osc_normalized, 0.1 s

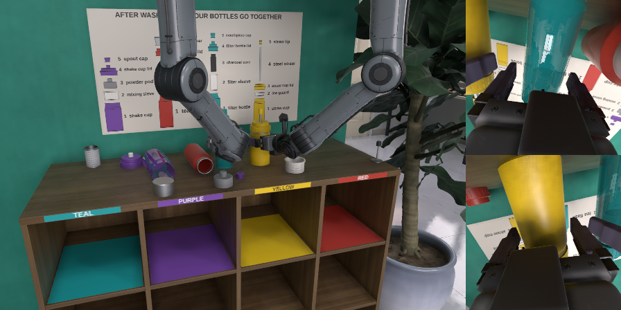R 434 -97 996, 97 20 -14, -20 98 0, 94. L 435 45 1004, 97 -20 -14, 20 98 0, 93. Base. Camera -744 362 1354, 91 -27 -32, -29 -96 0

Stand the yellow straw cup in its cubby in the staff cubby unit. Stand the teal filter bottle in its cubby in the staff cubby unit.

[0.000, 0.000, 0.000, 0.000, 0.000, 0.000, -0.21, 0.000, 0.000, 0.000, 0.000, 0.000, 0.000, -0.21, 0.000, 0.000, 0.000]
